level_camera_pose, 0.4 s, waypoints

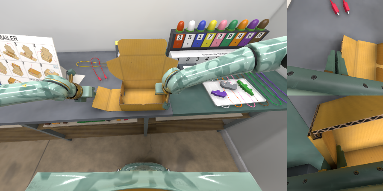R 109 439 333, -1 90 43, -100 0 -2, 9. L -272 435 318, 13 85 50, 99 -12 -5, 4. Base. Head 0 54. Camera 469, 0 81 58, 100 0 0
R527610333499590543400500498009 L432609330513585550599488495004 B500500500 E500500

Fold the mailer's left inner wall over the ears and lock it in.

R527610333499590543400500498008 L435608330525583549597478489007
